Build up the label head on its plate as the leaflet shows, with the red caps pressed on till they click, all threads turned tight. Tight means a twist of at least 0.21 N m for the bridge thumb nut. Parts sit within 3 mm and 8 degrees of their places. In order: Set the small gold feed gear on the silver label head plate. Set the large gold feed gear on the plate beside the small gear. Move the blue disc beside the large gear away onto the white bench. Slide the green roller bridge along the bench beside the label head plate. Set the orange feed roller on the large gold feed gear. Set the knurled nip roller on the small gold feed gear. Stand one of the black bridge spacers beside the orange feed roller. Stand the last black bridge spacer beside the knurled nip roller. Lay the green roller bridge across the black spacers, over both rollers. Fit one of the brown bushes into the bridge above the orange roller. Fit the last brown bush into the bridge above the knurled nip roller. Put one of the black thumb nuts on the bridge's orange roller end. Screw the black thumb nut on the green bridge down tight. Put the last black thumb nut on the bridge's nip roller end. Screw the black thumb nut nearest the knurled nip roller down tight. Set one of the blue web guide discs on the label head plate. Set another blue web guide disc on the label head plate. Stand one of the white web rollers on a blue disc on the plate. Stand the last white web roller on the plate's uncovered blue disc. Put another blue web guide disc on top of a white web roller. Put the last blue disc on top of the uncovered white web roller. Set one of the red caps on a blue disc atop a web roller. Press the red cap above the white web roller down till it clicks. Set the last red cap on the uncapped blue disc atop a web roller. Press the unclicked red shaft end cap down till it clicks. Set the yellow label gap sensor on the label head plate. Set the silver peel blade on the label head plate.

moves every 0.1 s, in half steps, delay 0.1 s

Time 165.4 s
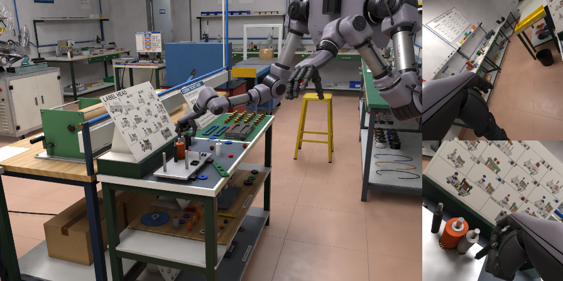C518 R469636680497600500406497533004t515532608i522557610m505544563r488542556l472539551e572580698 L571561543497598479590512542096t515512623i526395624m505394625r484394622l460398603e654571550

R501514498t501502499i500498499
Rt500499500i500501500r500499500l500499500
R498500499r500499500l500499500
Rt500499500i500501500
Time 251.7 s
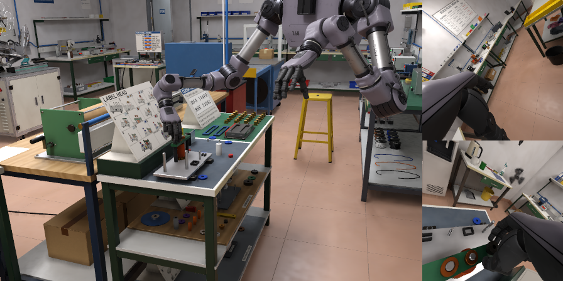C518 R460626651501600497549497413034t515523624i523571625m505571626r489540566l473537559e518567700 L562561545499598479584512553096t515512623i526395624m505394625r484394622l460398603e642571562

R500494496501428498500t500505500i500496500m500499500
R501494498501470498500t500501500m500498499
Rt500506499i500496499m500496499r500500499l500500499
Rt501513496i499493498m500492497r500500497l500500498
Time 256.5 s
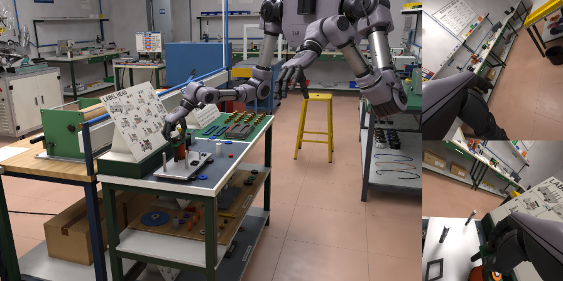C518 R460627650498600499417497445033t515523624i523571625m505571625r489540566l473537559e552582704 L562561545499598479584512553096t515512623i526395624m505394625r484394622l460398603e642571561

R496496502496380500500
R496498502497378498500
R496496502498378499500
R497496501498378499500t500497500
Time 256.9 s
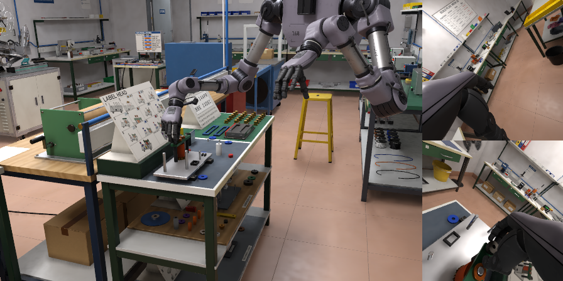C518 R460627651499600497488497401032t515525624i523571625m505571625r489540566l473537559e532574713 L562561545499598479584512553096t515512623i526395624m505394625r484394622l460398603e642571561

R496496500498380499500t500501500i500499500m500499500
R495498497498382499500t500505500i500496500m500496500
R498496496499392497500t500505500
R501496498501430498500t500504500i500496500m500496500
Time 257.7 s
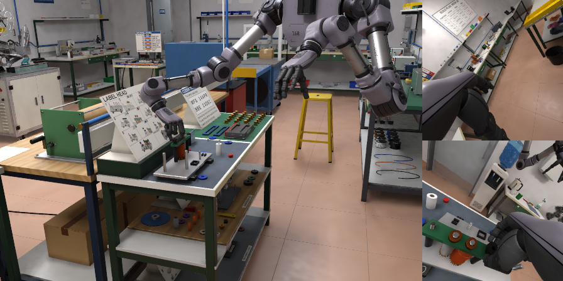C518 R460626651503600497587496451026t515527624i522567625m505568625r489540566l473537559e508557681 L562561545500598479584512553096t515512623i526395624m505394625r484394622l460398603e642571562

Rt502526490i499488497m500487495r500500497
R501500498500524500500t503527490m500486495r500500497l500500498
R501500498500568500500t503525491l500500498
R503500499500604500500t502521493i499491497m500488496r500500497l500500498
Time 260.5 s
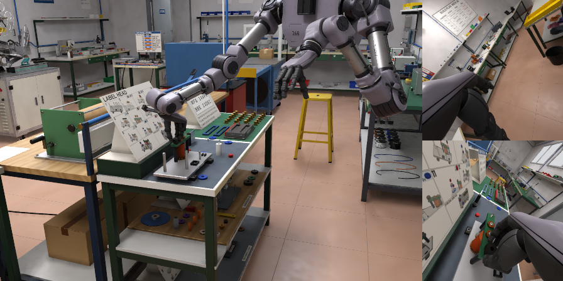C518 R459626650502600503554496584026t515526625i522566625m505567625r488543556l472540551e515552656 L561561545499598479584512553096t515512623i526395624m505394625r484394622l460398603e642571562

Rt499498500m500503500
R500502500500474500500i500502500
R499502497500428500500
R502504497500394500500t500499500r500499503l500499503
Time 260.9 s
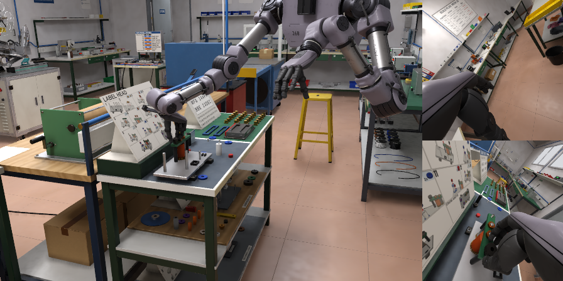C518 R459626650502600503549496587032t515523625i523570625m505570625r488543556l472540551e516554656 L561561545499598479584512553096t515512623i526395624m505394625r484394622l460398603e642571561

R506502499500380500500i500501500r500498506l501498505
R503500499499382502500r500497507l501498507
R503500499501378503500m500501501r500498506
R503500502501378503500r500500505l500500504
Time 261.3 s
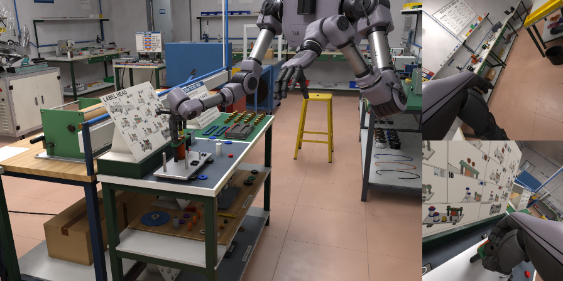C518 R459626650500600503482497598033t515523624i523571625m505570625r488541560l473538554e537572664 L562561545500598479584512553096t515512623i526395624m505394625r484394622l460398603e642571561

R503500502501378503500m500501500l500500502
R501498503499380502500
R502498501499378502500
R501498503498378503500
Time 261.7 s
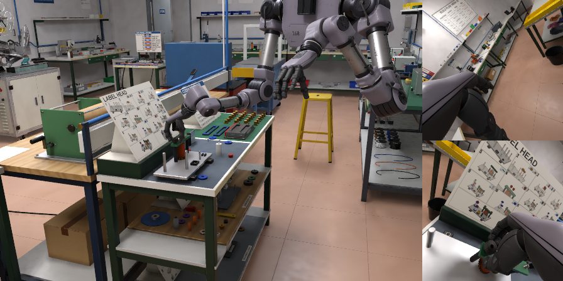C518 R460626650498600502409497541034t515523624i523571625m505571625r489540566l473538559e554582680 L562561545500598479584512553096t515512623i526395624m505394625r484394622l460398603e642571561

R501500503496380502500
R499498502497378501500
R497498501497378501500
R497496501497378501500
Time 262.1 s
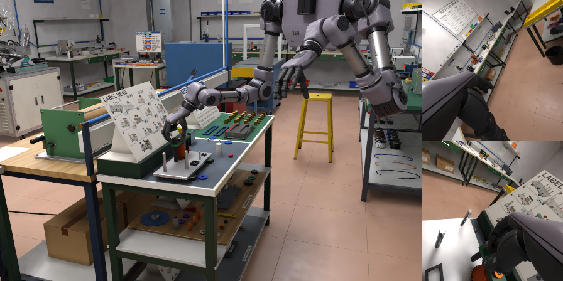C518 R460627650497600499406497466034t515523625i523571625m505572625r489540566l473538559e554583701 L562561545500598479584512553096t515512623i526395624m505394625r484394622l460398603e642571561

R498498503497380501500
R496498502497380498500
R496498502497380498500
R494496501498380499500t499497500
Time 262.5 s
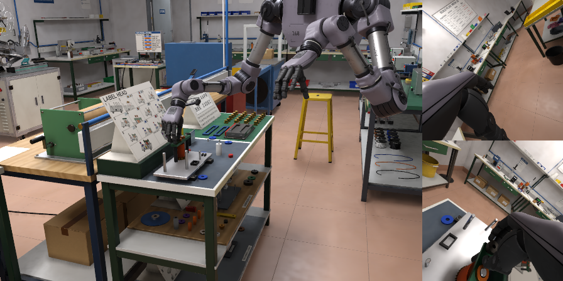C518 R460627650499600497476497403032t516525624i523571625m505572625r489540566l473538559e536575713 L562561545499598479584512553096t515512623i526395624m505394625r484394622l460398603e642571561

R496496502498378499500
R497496498499378497500t500504500i500498500m500497500
R497498498499384497500i500497500m500495500
R500496496499402497500i500497500
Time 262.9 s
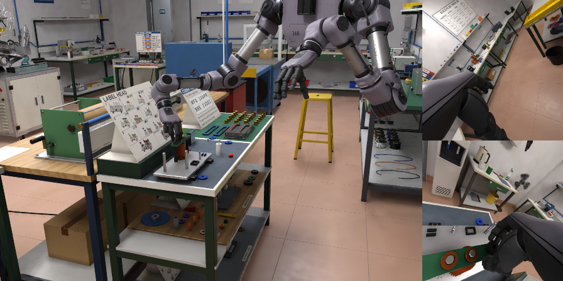C518 R460627651501600497548497412034t515522624i523571625m505572625r489540566l473538559e517566697 L561561545499598479584512553096t515512623i526395624m505394625r484394622l460398603e642571562

R502494497501448498500t500504500i500497500m500501500
Rt500504500i500497500m500502500
Rt500499500i500497500
R500500500501500498500i500497501
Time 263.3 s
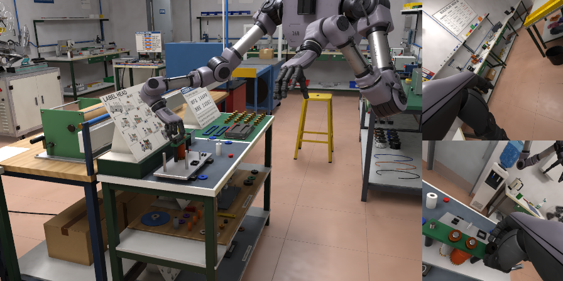C518 R460626651503600497587496451026t515528625i522567625m505569625r489540566l473538559e508557681 L562561545500598479584512553096t515512623i526395624m505394625r484394622l460398603e642571562

Rt500504499i500500501m500498499
Rt501517496i500495499m500493498r500500498l500500498
Rt502524493i499491497m500489497r500500497
R499500497500522500500t502517495i500494497m500493498l500500497
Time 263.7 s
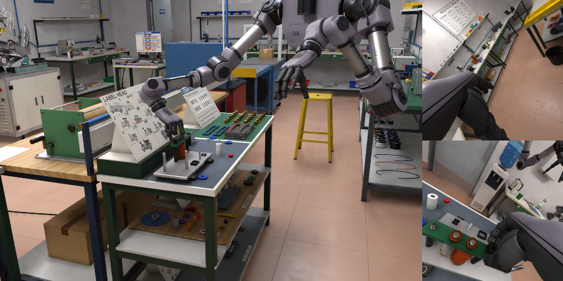C518 R460626651504600498587496451024t515528624i522565626m505569625r489540566l473538559e508557681 L562561545500598479584512553096t515512623i526395624m505394625r484394622l460398603e642571561

R501500498500564500500t502517494i500494497m500492497r500500497
R503500499499598502500t501519494i499492498r500500497l500500498
R503500499499612502500t501520492i499490497m500490496l500500498
R501500498498618499500t502524491i499488497m500488496r500500497l500500498
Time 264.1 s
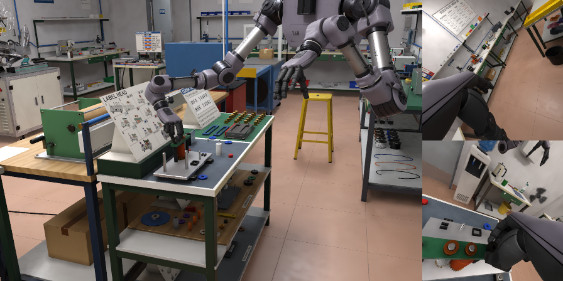C518 R460627651502600498562497421020t516532624i522565625m505568625r489541561l473538556e515565694 L562561545500598479584512553096t515512623i526395624m505394625r484394622l460398603e642571561

R499500497497618501500i499488496m500487495l500501498
R499500497499620502500r500501497l500501498
R499500497499620502500t501523491i499489496l500501498
R497500498499620502500t501522492m500488496r500501498l500501498
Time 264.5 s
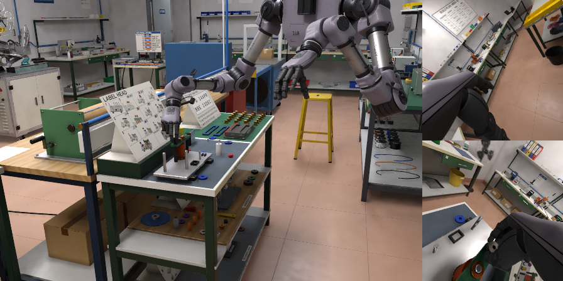C518 R461627650500600497482497402019t516532624i522565625m505568624r488541558l473538553e533574713 L562561545500598479584512553096t515512623i526395624m505394625r484394622l460398603e642571561

R497498501501620503500t501521492i499490497m500489496r500501498
R497498501501620503500r500501499l500501499
R494500501502618501500r500501499
R495500504503618502500
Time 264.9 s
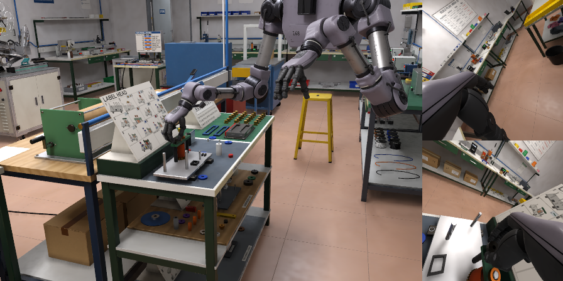C518 R461627649498600497414497450020t515532624i522565625m505568625r488542556l472540551e552582704 L562561544500598479584512553096t515512623i526395624m505394625r484394622l460398603e642571561

R495498504503620502500
R497500505504620500500
R496500507503618499500t501520493i499490497
R497500508503618499500
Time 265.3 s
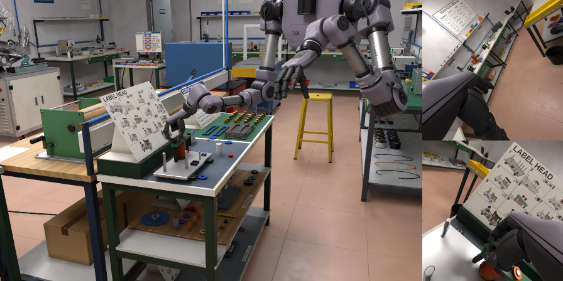C518 R460627648497600499405497532020t515532624i522565625m505568624r488543555l472540551e556582682 L562561544500598479584512553096t515512623i526395624m505394625r484394622l460398603e642571562

R499500509504620498500
R499500509504622498500
R500500507502622497500t507520493i499492498m500490497
R500498507502614497500t508518494i499493498m500493498
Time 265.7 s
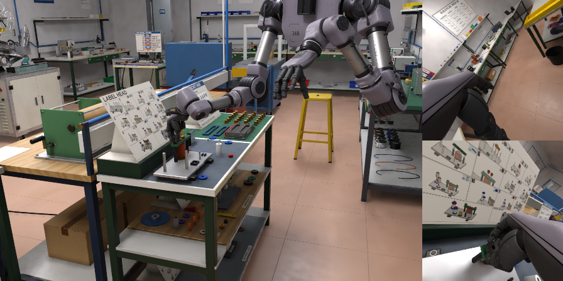C518 R459627649498600502461497592020t510531624i522565625m505567624r488543555l472540551e541574666 L561561545499598479584512553096t515512623i526395624m505394625r484394622l460398603e642571562

R500498507502594497500t509520493i499491497
R496498507501578498500t510519494
R493496507500572500500m500498499
R490496508500560500500t511518495i499489497
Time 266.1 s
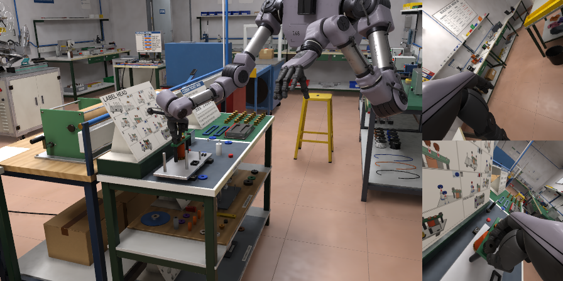C518 R460627649501600503529496596018t510532623i522566625m505562623r488543555l472540551e523560657 L562561544500598479584512553096t515512623i526395624m505394625r484394622l460398603e642571562

R492496509501534498500
Rt512518494
hold
Rt510519494i499490498m500499500
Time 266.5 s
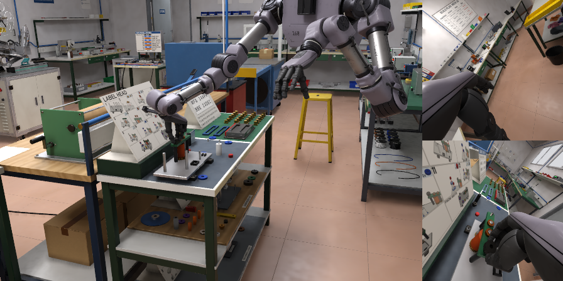C518 R460627649502600503554496584020t512530624i522566625m505563623r488543555l472540551e514550655 L562561544500598479584512553096t515512623i526395624m505394625r484394622l460398603e642571561

Rt506512497i499494499
Rt500502500i500499500m500499500
Rt499500500i500500499m500500499
Rt500500499i500501500m500501500
Ri500502500m500502500
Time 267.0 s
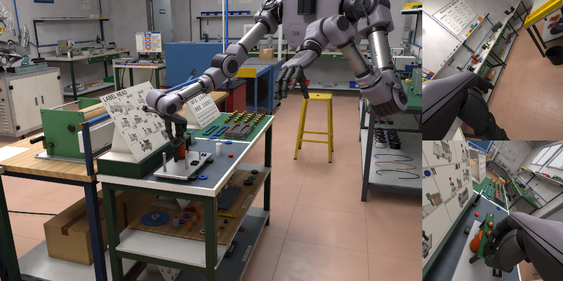C518 R460626650502600504554496584023t510527625i522566625m505564623r488543555l472540551e514550655 L562561545500598479584512553096t515512623i526395624m505394625r484394622l460398603e642571561

Rt502501499i500503500m500502500
Rt502499500i500505500m500504500
Rt503495500i501506500m500506501r500498504l500499503
Rt504495500i500504500m500506501r500497506l501498505
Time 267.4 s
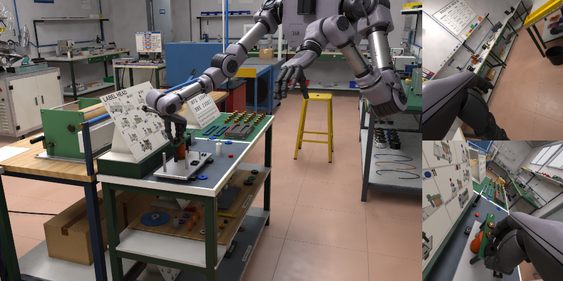C518 R459626650502600504554496584029t512525624i523570625m505567624r488543556l472540551e514550655 L562561545499598479584512553096t515512623i526395624m505394625r484394622l460398603e642571562

Ri500501500m500504501r500497507l501498506
Rt501499500r500499506l500499505
Rm500501501r500500504
Rr500501503l500500502
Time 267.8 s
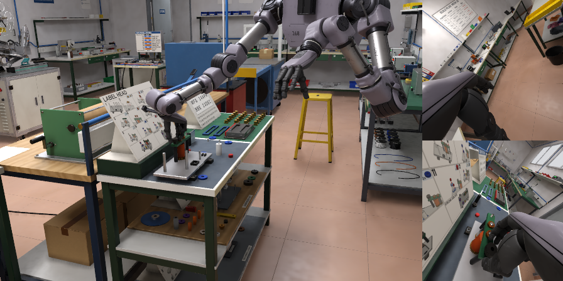C518 R459626650502600504554496584037t515521624i523573625m505572625r489540564l473538558e514550655 L562561545499598479584512553096t515512623i526395624m505394625r484394622l460398603e642571562

hold
Rr500500501
R501500498499498502500
R501498498499490502500
R500494500500482500500
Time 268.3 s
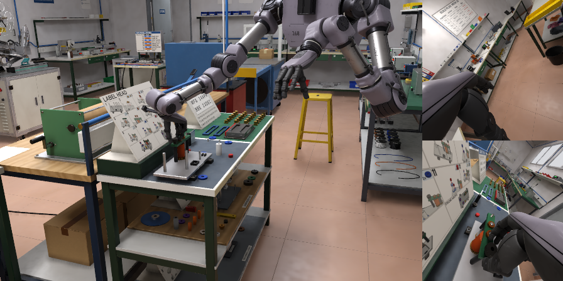C518 R459626650502600503554496584037t515521624i523572625m505573625r489540566l473538559e514551655 L561561545499598479584512553096t515512623i526395624m505394625r484394622l460398603e642571561

R500490500501476498500
R500488500500470500500
R502490501500468500500
R502490501500466500500
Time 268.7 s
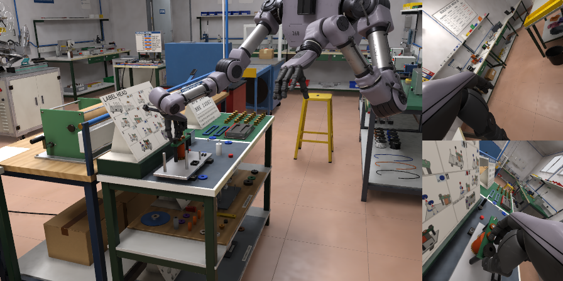C518 R459624650502600503539496592037t515521624i523572625m505573625r489540566l473538559e520557657 L561561545499598479584512553096t515512623i526395624m505394625r484394622l460398603e642571561

R500488500500466500500
R500488500500466500500
R500490500500468500500
R500490500502472501500
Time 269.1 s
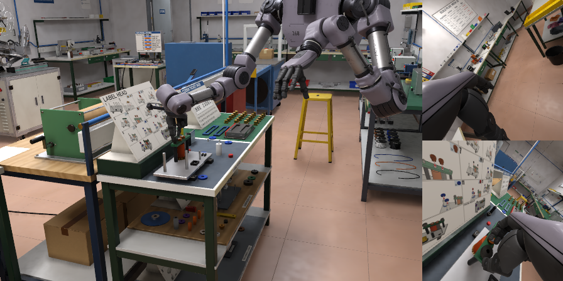C518 R459622650501600503515496599037t515521624i523572625m505573625r489540566l473538559e527564660 L562561545500598479584512553096t515512623i526395624m505394625r484394622l460398603e642571561

R500492500502478501500
R501494498500484500500
hold
hold
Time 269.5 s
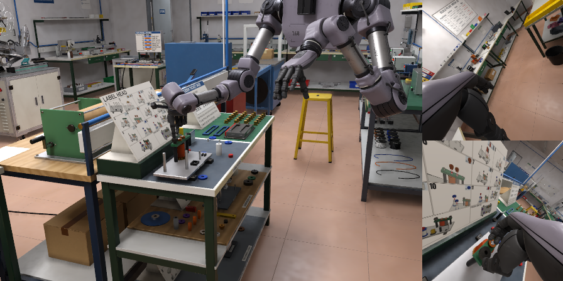C518 R459620650500600504498496600037t515521624i523572625m505573625r489540566l473538559e531567661 L562561545500598479584512553096t515512623i526395624m505394625r484394622l460398603e642571561

hold
Ri500501500
Rt500495502i501507502m500492496
Rt500483502i502519502m500481482
Rt500474500i502527500m500473464
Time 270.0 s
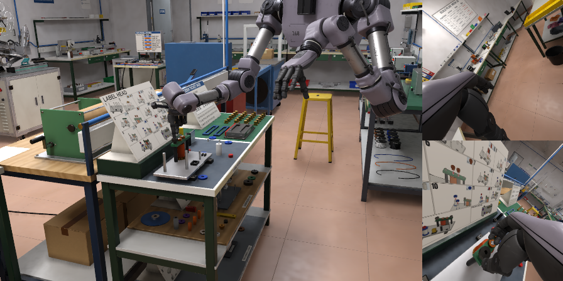C518 R459620650500600504498496600040t515518625i523577627m505568623r489540566l473538559e531567661 L562561545500598479584512553096t515512623i526395624m505394625r484394622l460398603e642571561

Rt500473497i502522498m500480457
Ri501514497m500491472
Rm500498485
Rm500500494
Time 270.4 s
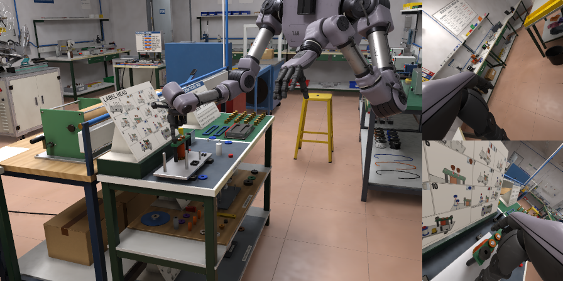C518 R459620650500600504498496600068t515489623i526602626m505544579r489540566l473538559e531567661 L562561545500598479584512553096t515512623i526395624m505394625r484394622l460398603e642571561

hold
hold
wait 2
R494494517500498500500t501506501i500499500
R488488538503498499500t501509501i500496500
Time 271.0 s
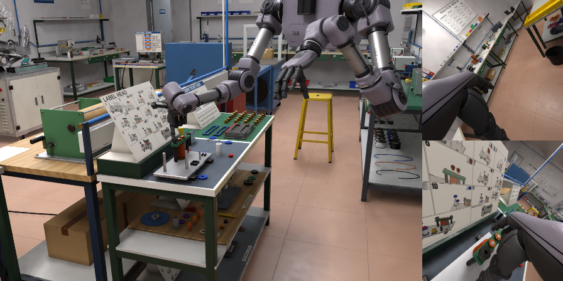C518 R459620650500600504498496600071t514488623i526603625m505544574r489540566l473538559e531567661 L562561545500598479584512553096t515512623i526395624m505394625r484394622l460398603e642571561

R484490563507496497500t500512501i499493500
R482494583508496495500t500511500i500493499
R483500595508496495500t500511500
R488504599508496495500t500511500i500494499
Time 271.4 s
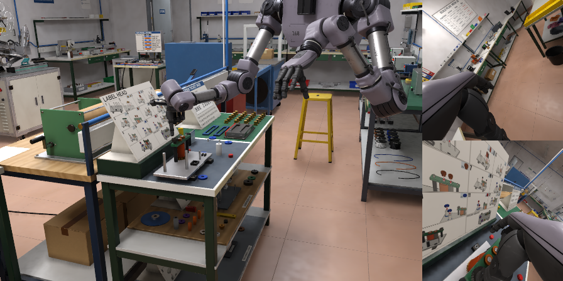C518 R457618659501600507495494600056t515499624i525595627m505544574r489540566l473538559e530570669 L562561545499598479584512553096t515512623i526395624m505394625r484394622l460398603e642571561

R494508600508494495500t500511500i499492500
R500510602508494495500t500512500i499490500
R508514597508494495500t500511500i499489500
R514518596509494496500i499489500
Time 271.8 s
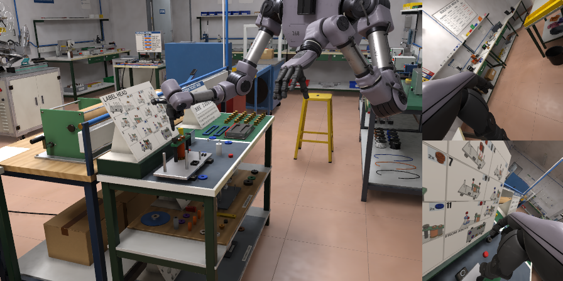C518 R455620683505599512491488599036t515514624i524585626m505544574r489540566l473538559e530574684 L562561545499598479584512553096t515512623i526395624m505394625r484394622l460398603e642571561

R521524595509496496500t499500500i500493500
R526530594508496495500t500499500i500495500
R529536586508496495500t500501500i500496500
R531542578508496495500
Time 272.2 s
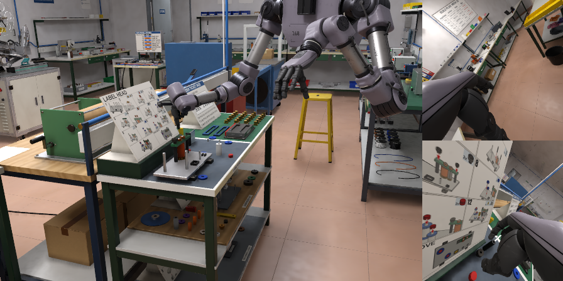C518 R459624703507598518487483598026t515519624i523574626m505544574r489540566l473538559e535577700 L562561545499598479584512553096t515512623i526395624m505394625r484394622l460398603e642571561

R527546562506496499500t501512498i499487497m500500498r500500498l500500499
R522546544504496500500t500501500i500499500m500499500r500500501l500500501
R515540526503498499500i500502500m500500501r500500501
R508530510m500500501r500500501l500500501
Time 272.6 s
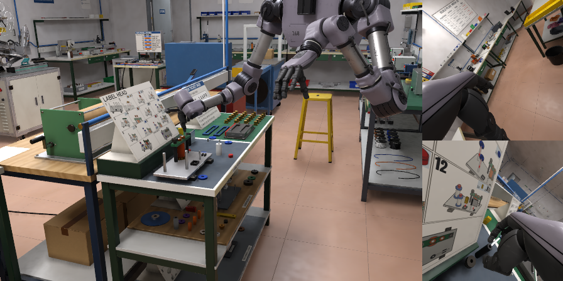C518 R465633717509597523484479596014t516526623i522565624m505544573r489540565l473538559e541578710 L562561545499598479584512553096t515512623i526395624m505394625r484394622l460398603e642571561

R501518503
R500508500
hold
hold
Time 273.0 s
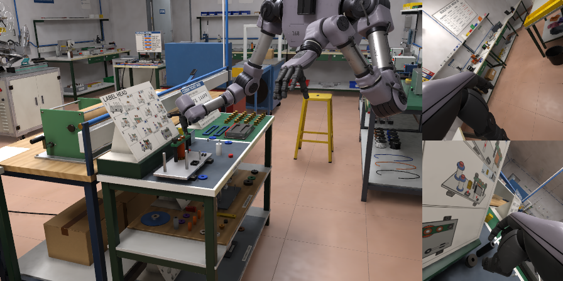C518 R466638719509597523484478596021t515521624i523571625m505543574r489540566l473538560e541578709 L562561545500598479584512553096t515512623i526395624m505394625r484394622l460398603e642571561

hold
R500504500502506497500
R500508500501512494500
R499510497503516492500
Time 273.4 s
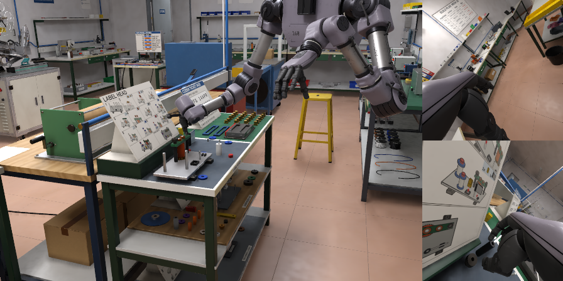C518 R466639719511596524486478596021t515521624i523571625m505544574r489540566l473538560e541578709 L562561545500598479584512553096t515512623i526395624m505394625r484394622l460398603e642571562

R501512498503516492500
R501526498
R500542500
R502554501
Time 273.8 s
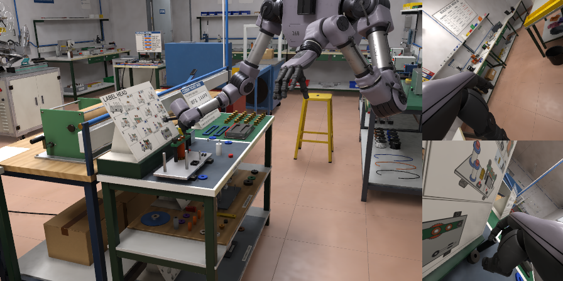C518 R466642718517596523493477597021t515521624i523571625m505544574r489540566l473538560e535577703 L561561545499598479584512553096t515512623i526395624m505394625r484394622l460398603e642571562

R501554498
R499542497
R500530500
R499516502
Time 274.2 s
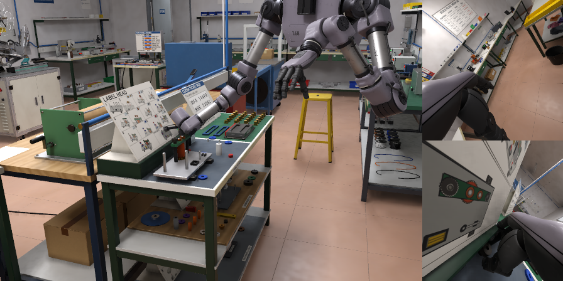C518 R467652718517596524493477597021t515521624i523571625m505544574r489540566l473538560e532576697 L562561545500598479584512553096t515512623i526395624m505394625r484394622l460398603e642571562

R500506500
hold
Rt500502500
Rt500505500i500496500
Rt500509500i499493500
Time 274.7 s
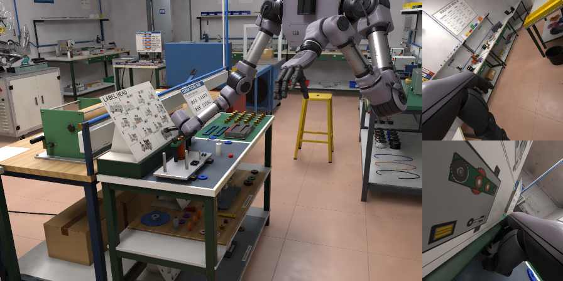C518 R466654718517596524493477597021t515521624i523571625m505543574r489540566l473538560e531575696 L562561545500598479584512553096t515512623i526395624m505394625r484394622l460398603e642571562

Rt500504500i499491500
Rt500504500i500496500
Ri500498499l500500499
Rt501509498i500494498m500500497r500500498l500500498
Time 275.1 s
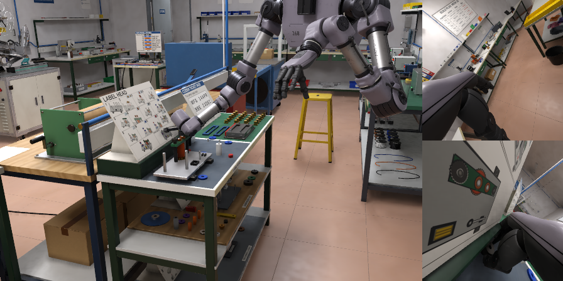C518 R466654718517596524493477597014t515526625i522566626m505543574r489540566l473538560e531575696 L562561545499598479584512553096t515512623i526395624m505394625r484394622l460398603e642571561

Rt502514496i499488496r500500497l500500497
Rm500500497r500500497
Rt502514496i499486496m500500497r500500497l500500498
R500500500m500500497r500500497l500500498
